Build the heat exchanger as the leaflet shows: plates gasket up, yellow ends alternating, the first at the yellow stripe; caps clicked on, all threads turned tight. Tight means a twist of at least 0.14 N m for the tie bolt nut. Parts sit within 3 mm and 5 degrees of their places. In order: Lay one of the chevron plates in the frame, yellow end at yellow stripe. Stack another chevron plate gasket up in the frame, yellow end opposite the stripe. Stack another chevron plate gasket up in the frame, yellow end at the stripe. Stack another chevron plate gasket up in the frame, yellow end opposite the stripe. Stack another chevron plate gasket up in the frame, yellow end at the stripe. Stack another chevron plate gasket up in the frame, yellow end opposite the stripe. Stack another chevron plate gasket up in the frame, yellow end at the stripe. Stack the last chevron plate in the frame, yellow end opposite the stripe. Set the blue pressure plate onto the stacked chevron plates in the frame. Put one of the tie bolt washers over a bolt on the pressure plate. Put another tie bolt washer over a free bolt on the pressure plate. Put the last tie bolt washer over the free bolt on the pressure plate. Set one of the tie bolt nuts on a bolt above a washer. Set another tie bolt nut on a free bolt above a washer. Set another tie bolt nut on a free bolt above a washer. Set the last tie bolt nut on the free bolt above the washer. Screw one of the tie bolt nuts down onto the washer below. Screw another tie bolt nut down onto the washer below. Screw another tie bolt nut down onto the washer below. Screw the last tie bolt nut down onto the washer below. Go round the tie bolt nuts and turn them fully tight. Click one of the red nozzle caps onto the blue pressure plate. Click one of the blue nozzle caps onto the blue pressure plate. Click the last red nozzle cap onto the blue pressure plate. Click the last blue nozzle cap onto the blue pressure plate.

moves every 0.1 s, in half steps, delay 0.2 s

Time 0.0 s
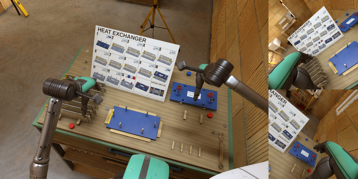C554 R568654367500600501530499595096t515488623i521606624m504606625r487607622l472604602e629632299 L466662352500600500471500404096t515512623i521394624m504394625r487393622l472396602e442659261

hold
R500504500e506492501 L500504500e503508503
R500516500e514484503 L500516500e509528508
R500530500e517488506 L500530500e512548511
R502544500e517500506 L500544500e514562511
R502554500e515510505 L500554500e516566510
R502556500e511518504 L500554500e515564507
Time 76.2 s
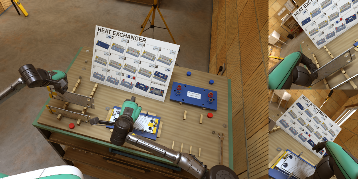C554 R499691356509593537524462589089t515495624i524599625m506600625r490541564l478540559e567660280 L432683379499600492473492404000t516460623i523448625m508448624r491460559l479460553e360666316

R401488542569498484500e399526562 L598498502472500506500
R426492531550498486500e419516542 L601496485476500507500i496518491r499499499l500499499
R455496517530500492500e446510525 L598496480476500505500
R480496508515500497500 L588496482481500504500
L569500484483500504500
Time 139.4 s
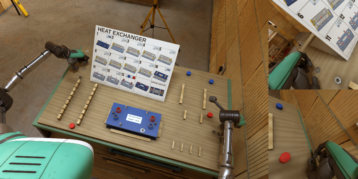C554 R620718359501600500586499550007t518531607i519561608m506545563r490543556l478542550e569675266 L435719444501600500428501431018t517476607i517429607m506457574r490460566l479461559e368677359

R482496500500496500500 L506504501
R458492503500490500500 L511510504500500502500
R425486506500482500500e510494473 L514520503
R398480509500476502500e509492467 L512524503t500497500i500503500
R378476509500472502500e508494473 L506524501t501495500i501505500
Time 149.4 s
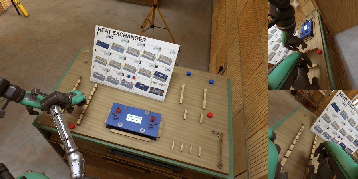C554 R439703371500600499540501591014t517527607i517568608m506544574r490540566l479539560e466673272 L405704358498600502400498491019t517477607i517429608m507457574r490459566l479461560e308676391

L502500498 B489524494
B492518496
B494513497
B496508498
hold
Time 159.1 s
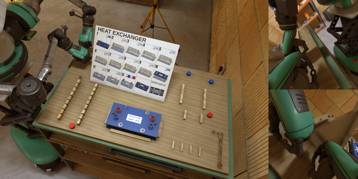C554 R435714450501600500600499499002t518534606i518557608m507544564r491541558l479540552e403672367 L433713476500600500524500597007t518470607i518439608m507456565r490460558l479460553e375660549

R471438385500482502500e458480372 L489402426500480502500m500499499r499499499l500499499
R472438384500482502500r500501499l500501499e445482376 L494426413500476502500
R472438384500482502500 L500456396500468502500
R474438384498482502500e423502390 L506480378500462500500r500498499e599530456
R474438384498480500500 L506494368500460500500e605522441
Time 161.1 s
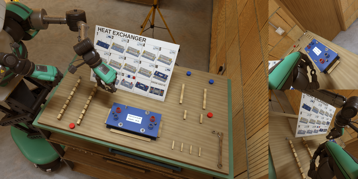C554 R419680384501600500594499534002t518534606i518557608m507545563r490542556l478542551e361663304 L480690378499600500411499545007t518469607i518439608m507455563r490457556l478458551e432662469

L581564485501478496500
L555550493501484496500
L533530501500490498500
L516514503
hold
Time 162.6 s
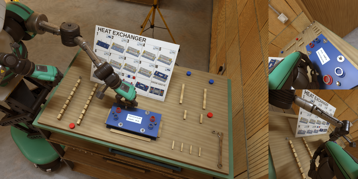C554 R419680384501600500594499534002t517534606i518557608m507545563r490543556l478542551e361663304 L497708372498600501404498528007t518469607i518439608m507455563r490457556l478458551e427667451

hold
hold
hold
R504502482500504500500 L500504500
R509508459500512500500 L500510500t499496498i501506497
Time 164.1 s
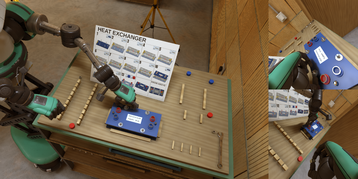C554 R425687351501600500600499500002t517534606i518557608m507545563r490543556l478542551e339666298 L496709371498600501404498528018t517477607i517429608m507457570r490459560l478460555e427668451

L432424494500490498500r500500502l501500502e507466524
L419428505500494498500r500500501e512468539
L419448536500510498500l500500502e521484576
L422472567500526500500l500500502e523504611
L428488597500540502500
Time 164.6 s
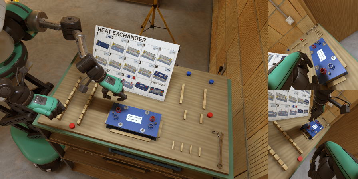C554 R425687351501600500600499500002t517534606i518557608m507545563r490543556l478542551e339666298 L481691371501600500403501522014t517473607i517433608m507456574r490460566l479460557e429661456

L429498612502548502500
L430502616502550502500l501501501
L428502616502550502500
L427500613502546502500e457516636
L425494611502540502500e444504629
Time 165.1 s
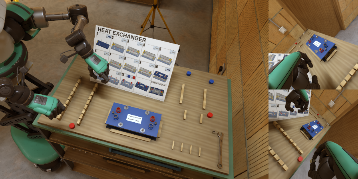C554 R425687352501600500600499500002t517534606i518557608m507545563r490543556l478542551e339667298 L461689401502600500420502560014t517474607i517433608m507456574r490460566l479461560e430667498

L422486608502532502500e437500615
L417480603502522502500e431498604
L415476600499516504500e418492599
L421474594499512504500
L448484561502508502500
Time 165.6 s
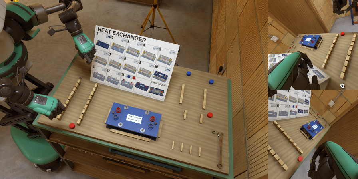C554 R425687352501600500600499500002t517534606i518557608m507545563r490543556l478542551e339667298 L441685429502600500437502578014t517474607i517433608m507456574r490460566l479461560e412667528

L479496522
hold
hold
hold
L498498502
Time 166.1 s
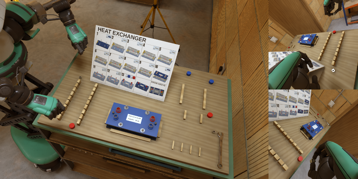C554 R425687351501600500600499500002t517534606i518557608m507545563r490543556l478542551e339666298 L435683437501600500440501580014t517474607i517433608m507456574r490460566l479461560e404665535

R498496502
L498498502
hold
hold
hold
Rt501504499 L488496547
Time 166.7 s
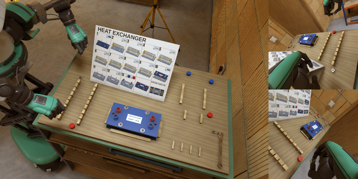C554 R425687352501600500600499500002t517534606i518557608m507545563r490543556l478542551e339666298 L435683437501600500440500580014t517474607i517433608m507456574r490460566l479461560e404665536

L480496592500498500500
L500506613500490500500
L530522611500484500500
L555534608500478500500
L570538603500474500500
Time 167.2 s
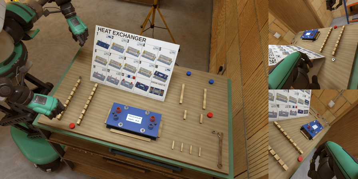C554 R425686352501600500600499500002t517533607i518557607m507545563r490543556l478542551e339666298 L434684455501600500437501577014t517474607i517433608m507456574r490460566l479461560e387663546

L579538589500476500500
L589536572502482500500
L603536546502488500500
R500500500 L616536521
L626536502
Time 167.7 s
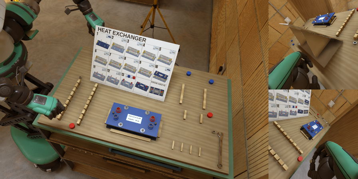C554 R425687352501600500600499500002t517533607i518557607m507545563r490543556l478542551e339666298 L455694478500600500423500564014t517474607i517433608m507456574r490460566l479461560e373660550

L630534495
L628534493e599532450
L628534493
L628530493
L621532489
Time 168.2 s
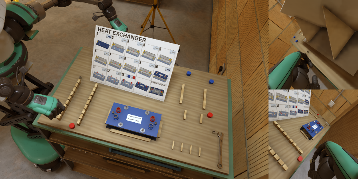C554 R425687352501600500600499500002t517533607i518557607m507545563r490543556l478542551e339666298 L488703478499600500422499563014t517474607i517433608m507456574r490460566l479461560e397669540

L605530479
L587528467
L565528455501498496500
L548526447501496496500
L541526443500496498500
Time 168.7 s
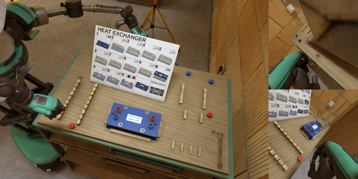C554 R425687352501600499600499500002t517533607i518557607m507545563r490543556l478542551e340667298 L517713472500600500422500563014t517474607i517433608m507456574r490460566l479461560e420675517

L538524447500496498500
L532520456
L523514468500498498500
L512508482
hold
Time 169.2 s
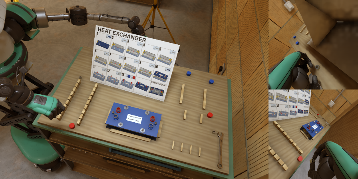C554 R425687351501600500600499500002t517533607i518557607m507545563r490543556l478542551e340667298 L525719460500600500420500561014t517474607i517433608m507456574r490460566l479461560e427676503

hold
hold
hold
Rt500505497i501493497
L500500498
R500500498
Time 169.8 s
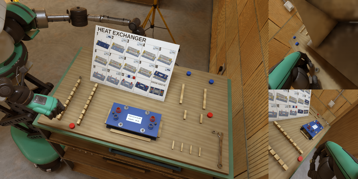C554 R425687352501600500600499500002t517533607i518557607m507545563r490543556l478542551e340667298 L526719460501600500420500560014t517474607i517433608m507456574r490460566l479461560e428676502

L500500498
hold
hold
hold
L501502496500492500500
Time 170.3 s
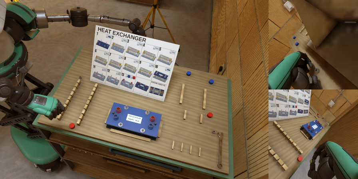C554 R425687351501600500600499500002t517534606i518557608m507545563r490543556l478542551e339667298 L526719459501600500420500560014t517474607i517433608m507456574r490460566l479461560e428676502

L500508492500484500500
L500516490500478500500e496498507
L500520490500476500500t500497500i500503500
L500516492500482500500t500495500i500505500
L499516496502490500500i501505500
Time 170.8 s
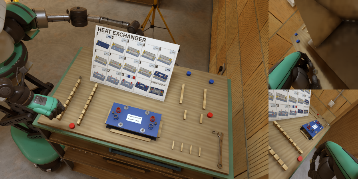C554 R425687351501600500600499500002t517534606i518557608m507545563r490543556l478542551e339667298 L526722458501600501414500550014t517474607i517433608m507456574r490460566l479461560e427676503

Li501505500
L500502500t500498500i501505500
Li500505500
Lt500498500i500505500
L500494500t500499500i500501500
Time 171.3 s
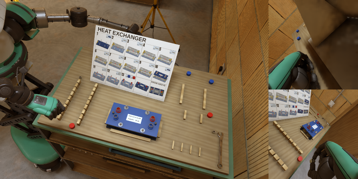C554 R425687351501600500600499500002t517534606i518557608m507545563r490543556l478542551e339666298 L526724457500600501410500544004t517468607i518441608m507456574r490460566l479461560e427677503

L500490500t501499498i501502498l500500499
L500482500t501496497i501504497m500500497r500500497l500500498
L498476500i501505497l501500497
L498478500t500495498i501506498m500500497r500500497
L500486500t500495498m500500497r500500497l501500497
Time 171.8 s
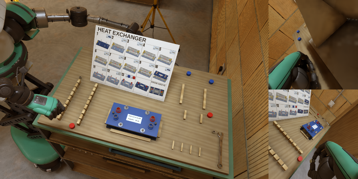C554 R425687351501600500600499500002t517534606i518557608m507545563r490543556l478542551e339666298 L526721457501600501410500544002t518467606i519442608m507456571r490460564l479461558e427676503

Lm500500497r500500497
Li501506497m500500497r500500497l500500498
Li501507496m500500497r500500497l500500498
Lm500500497l500500498
L498496502m500500497r500499498l500499498
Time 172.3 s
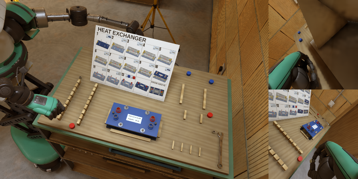C554 R425687351501600500600499500002t517534606i518557608m507545563r490543556l478542551e339666298 L526719457500600501410500544002t517466606i519443608m507456567r490460560l479461554e427675503

L490492508
L481484521498504500500t501495497m500499498r500499498l500499499
L470474536498508502500
L457462550500510502500
L449456559500512500500r499499499l500499499
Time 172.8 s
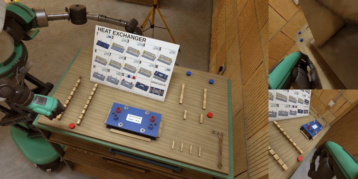C554 R425687351501600500600499500002t517534606i518557608m507545563r490543556l478542551e339666298 L523716461501600501412500547002t518466606i519443608m507455563r491459557l479460552e425675509

L442454559500514500500
L434452551500514502500
L422452539500512502500r500498499l500499499
L404452520500512502500
L389450505500512502500
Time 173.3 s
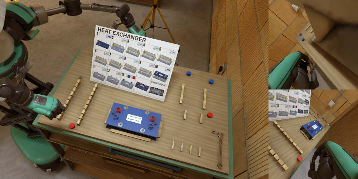C554 R425687351501600500600499500002t517534606i518557608m507545563r490543556l478542551e339666298 L507704475501600501417500556003t518466606i519443608m507455563r490458556l478459551e413672527

L378450494500510502500
L377450490498510502500
L375452490500510502500
L376452488499510504500
L377454484499512504500
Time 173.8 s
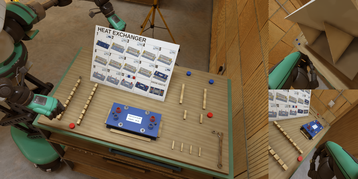C554 R425687351501600500600499500002t517534606i518557608m507545563r490543556l478542551e339666298 L479693475502600501422501563003t518466606i519443608m507455563r490457555l478458550e398668540

L378462476499514504500
L382476458498516502500
R502498502 L390490440498520502500
R508488512500502500500 L407496419500518502500
R517474526500506500500 L427498401499516504500
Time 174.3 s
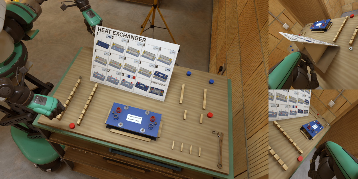C554 R425687352501600500600499500002t517534606i518557608m507545563r490543556l478542551e340666298 L445684467502600501432501573003t518466606i519443608m507455563r490457555l478458550e378661549

R536464551500512500500e586486520 L451496385e602516464
R552462574500518500500 L469492377500504502500e629512440
R558480590498520500500 L478488373e638504417
R558508592498522500500 L480492373e627496402
R550546580500520500500 L483514386500498502500
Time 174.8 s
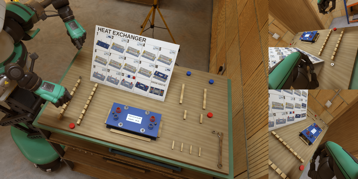C554 R435680366500600500599500488002t517534606i518557608m507545563r490543556l478542551e363663305 L432683438501600501437500578003t518466606i519443608m507455563r490457555l478458550e403664536

R538576563500514498500 L490540404500496500500
R527594547500510498500 L499574428498492500500
R520590533500508498500 L505594450498490500500
R512564521 L504586470498490500500
R505534513500502500500 L503562484
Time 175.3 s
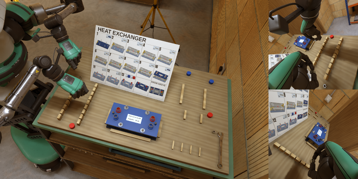C554 R445698382500600499597499475002t517534606i518557608m507545563r490543556l478542551e379669316 L429695415500600501433499575003t518466606i519443608m507455563r490457555l478458550e421668517

R501512504 L502532492
Rt501504498 L500510498500498500500
R498500500500500498500
hold
hold
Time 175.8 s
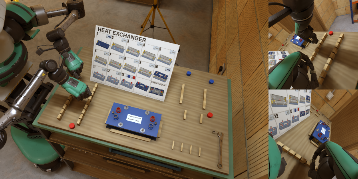C554 R446703383501600499597499474002t518534606i518557608m507545563r490543556l478542551e380672317 L430704413500600500431500572003t518466606i519443608m507455563r490457555l478458550e422672515

hold
hold
R500498500 B500499501
B498495504
B496490509
B494484515
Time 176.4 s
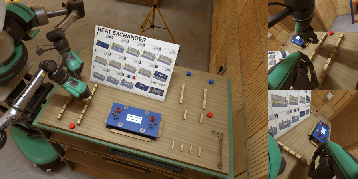C554 R446703383501600499597499474002t518534606i518557608m507545563r490543556l478542551e380672317 L430704413500600500431500572003t518466606i519443608m507455563r490457555l478458550e422672515

L497498497500500498500 B493479520
B491474525
B489469529
B487465533
B486460537
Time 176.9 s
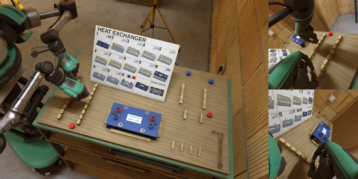C554 R442703382501600499598499482002t518534606i518557608m507545563r490543556l478542551e381672310 L424704410501600500425500567003t518466606i519443608m507455563r490457555l478458550e407672511

B486457541
B485453544
B484450546
B483448548
B482446550
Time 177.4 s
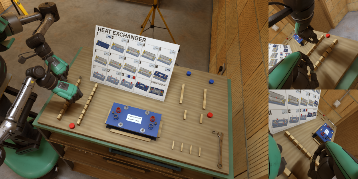C554 R436703379501600499600499496002t518534606i518557608m507545563r490543556l478542551e384672301 L414704404501600500417500556003t518466606i519443608m507455563r490457555l478458550e387672504

B482445552
B482444553
B482444552
B481444552
B482445551
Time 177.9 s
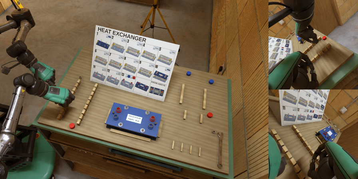C554 R427702372501600500599499516002t518534606i518557608m507545563r490543556l478542551e394672284 L400704393501600501407500538003t518466606i519443608m507455563r490457555l478458550e351672483

B482446550
B483448548
B484450546
B485453544
B485457540
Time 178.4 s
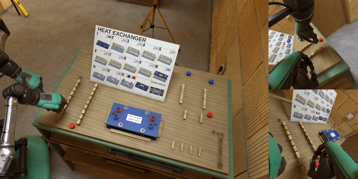C554 R421702365501600500594499534002t518534606i518557608m507545563r490543556l478542551e404672272 L390703380501600501402500520003t518466606i519443608m507455563r490457555l478458550e325672460

B487461537
B488466533
B489470529
B491475523
B493480519
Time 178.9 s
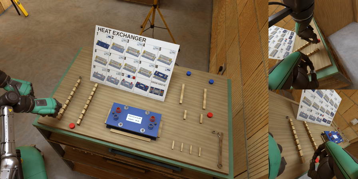C554 R417702360501600500589499545002t518534606i518557608m507545563r490543556l478542551e411672266 L385704371500600501400500508003t518466606i519443608m507455563r490457555l478458550e312672444

Rt499504498i501493495 B495485514
B496490509
hold
B500497503
B503493505
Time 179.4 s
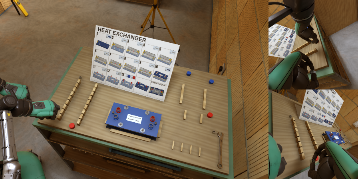C554 R416702357501600500587499550002t517534606i518557608m507545563r490543556l478542551e415672263 L383704366500600501400500503003t518466606i519443608m507455563r490457555l478458550e305672433

B505486509
B508480512
B510474516
B512469519
B513464523
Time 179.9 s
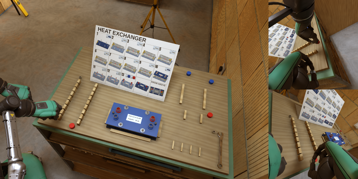C554 R420702356501600500585499553002t517534606i518557608m507545563r490543556l478542551e423672262 L388704364500600501400500499003t518466606i519443608m507455563r490457555l478458550e307672428

B516459526
B518455529
B520450532
B521446535
B523442538
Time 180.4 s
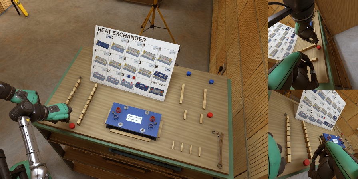C554 R432702353501600500580499560002t517534606i518557608m507545563r490543556l478542551e441672260 L399703359500600501400500491003t518466606i519443608m507455563r490457555l478458550e313672417

Lt500496498i501507495 B524440539
B526437541
B527434542
B528432544
Li501506497 B528431545
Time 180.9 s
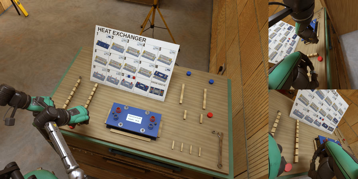C554 R454702351501600501569499572002t517534606i518557608m507545563r490543556l478542551e480672260 L420703351500600501403500475003t518467607i518443608m507455563r490457555l478458550e327672393

Lt500499499i501505498r500500501l500500501 B528430545
Li501504498m500500501r500501502l501501502 B528430545
Lm500500502 B529430545
Lm500501503r500501502l501501502 B529431545
B528431544
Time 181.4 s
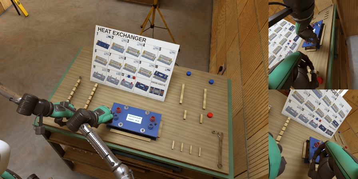C554 R477702352501600501557499582002t517534606i518557608m507545563r490543556l478542551e518672267 L444703346500600501409500459003t518467607i519443608m507455564r490458557l478459552e345672373

B527433543
B526435542
B525438541
B524441538
B522445536
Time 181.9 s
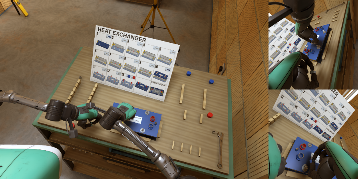C554 R499702356501600501543499590002t517534606i518557608m507545563r490543556l478542551e552672279 L467704346500600501416500445002t518467607i519443608m507456566r490458558l479459553e365672357

B520448533
B519452531
B517457528
B515462525
B512467521
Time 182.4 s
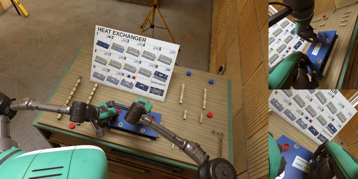C554 R515702362501600501532499595002t517534606i518557608m507545563r490543556l478542551e577672292 L484704348500600501423500436002t518467607i519443608m507456566r490458558l479459553e381672347

B511472518
B508478514
B506483510
B504489506
hold
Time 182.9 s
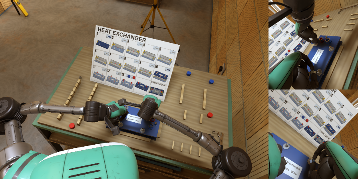C554 R522703366500600501526499596002t517534606i518557608m507545563r490543556l478542551e587672299 L493704350499600501427500431002t518467607i519443608m507456566r490458558l479459553e389672343

hold
hold
hold
hold
hold
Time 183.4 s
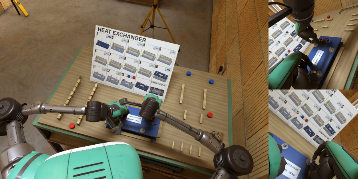C554 R523702367501600501526499597002t517534606i518557608m507545563r490543556l478542551e590672300 L493704350500600501428500431002t518467607i519443608m507456566r490458558l479459553e391672342

R503504503500500498500 L502504500
R505508503503500497500 L502510500502500502500
R507514506505500495500 L502518500503500503500
R511518506506500493500 L504522501503500503500
R511520506503500495500 L504520501
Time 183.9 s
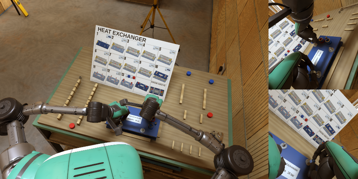C554 R524704367503600503525496597002t517534606i518557608m507545563r490543556l478542551e590672300 L494706351498600502428500431002t518467607i519443608m507456566r490458558l479459553e392673342

R507518506503500497500 L502514500502500500500
R503514503 L500508500
R500508500 L498506500t500498499m500500501r500500501l500500501
R500506500
Lm500499500r499500500l501500500
